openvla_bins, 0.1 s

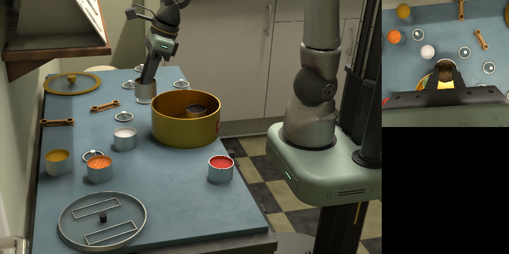R -112 -123 1190, -35 86 38, -22 -47 85, 29. Base. Camera 1452, 2 -88 -48

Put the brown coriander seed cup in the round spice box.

138 130 129 128 128 128 75 128 128 128
